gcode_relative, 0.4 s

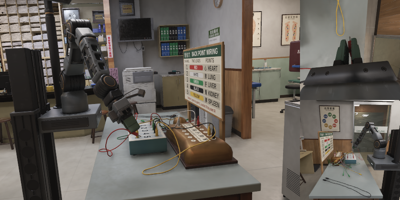R 351 -485 160, 49 -39 -78, 15 -84 52, 10. Base. Camera 323 -1284 390, 11 98 -16, 99 -12 -6

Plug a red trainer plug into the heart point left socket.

G91 G1 X33.2 Y61.3 Z36.2 A-8.6 B14.5 C23.6 S0.0
